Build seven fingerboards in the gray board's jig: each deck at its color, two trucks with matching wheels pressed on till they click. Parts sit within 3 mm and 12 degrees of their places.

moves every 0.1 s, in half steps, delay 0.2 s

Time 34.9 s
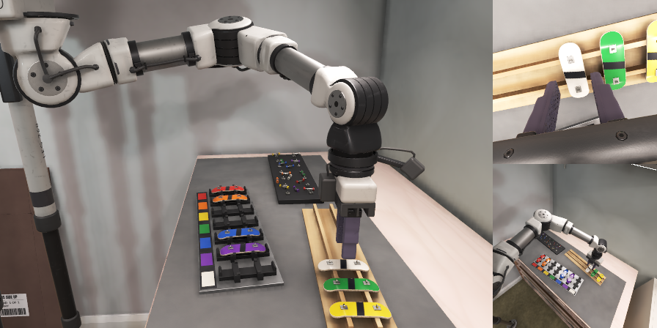C518 R537580378501600500495500400037e492500453

R500524500
R500516500
R500508500
hold
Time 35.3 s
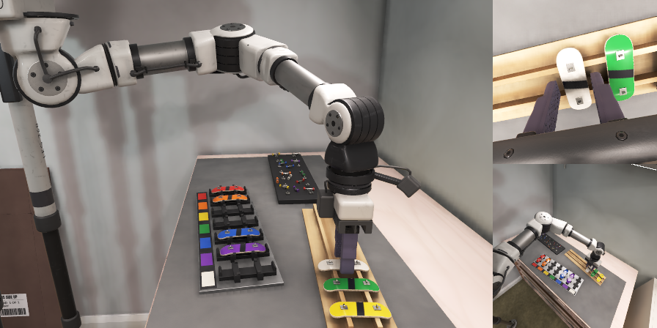C518 R537587379501600500495500400037e492503453

hold
R500500500500500500485
hold
hold
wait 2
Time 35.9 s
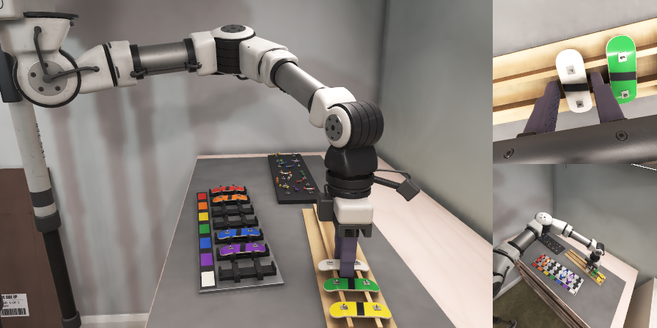C518 R537588379501600500495500400037e492504453

hold
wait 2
R500494500
R500486500
R498472500500498500500
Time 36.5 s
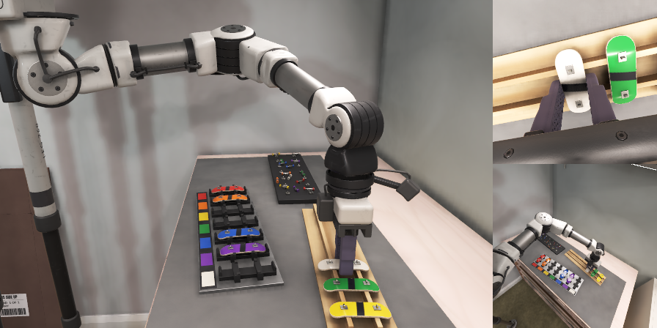C518 R537588379501600500495500400027e492504453

R492454500500496500500
R468448499500494500500
R432458501500490500500
R406474500500488500500
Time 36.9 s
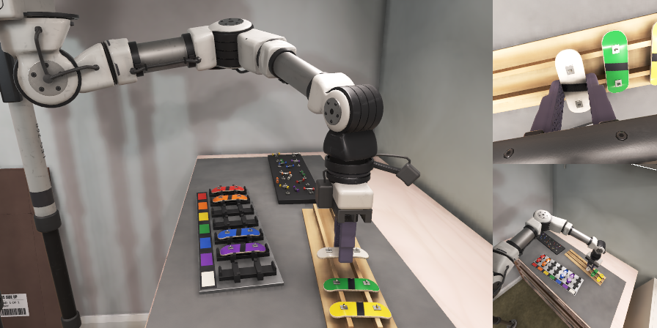C518 R536581379501600500497500400027e491501454

R396486500500488502500
R392498500500490502500
R394508500500490502500e489492518
R408520500500488502500
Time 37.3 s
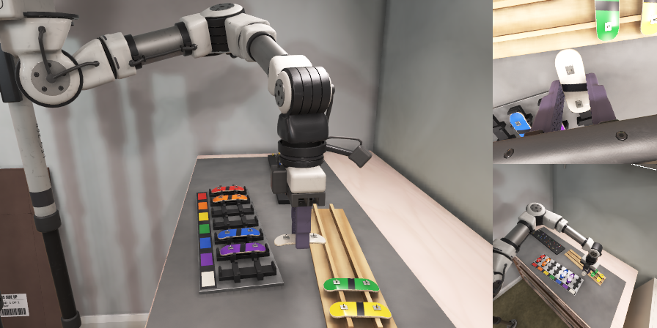C518 R514576378501600499506499400027e487492461

R432532499500488502500
R460536500500492502500
R482530499500496502500
R496520500500498500500
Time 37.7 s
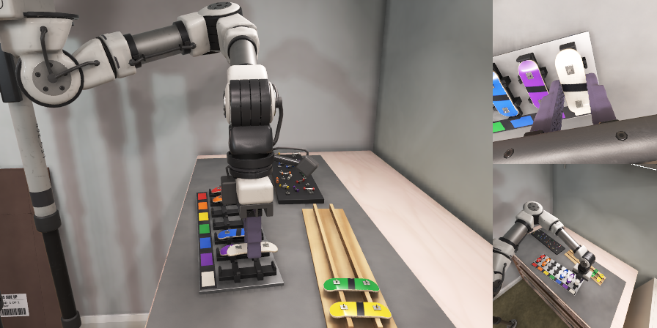C518 R499581378501600500513499401027e486492463

hold
hold
hold
hold
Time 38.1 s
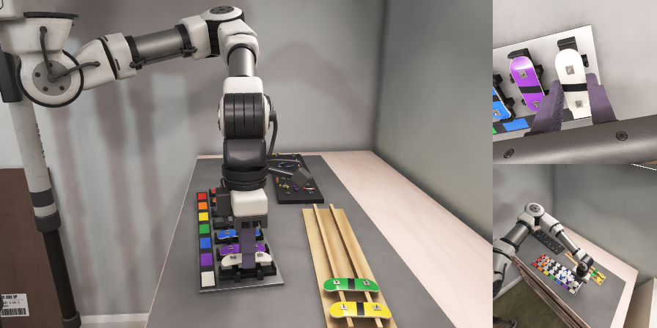C518 R498584378500600500515500401027e487494462

R502506498
R502512498
R500516498
R500514500
R500512500
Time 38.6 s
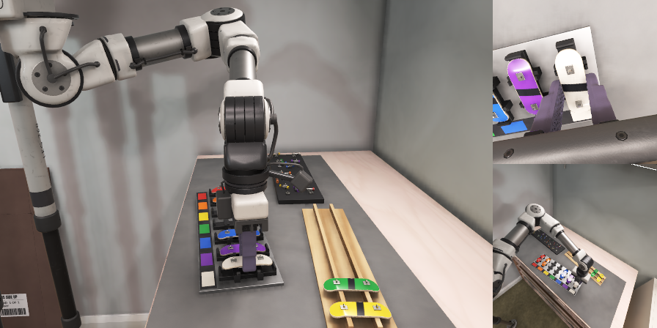C518 R498586378500600500515500401027e487495462

R500510500
hold
hold
hold
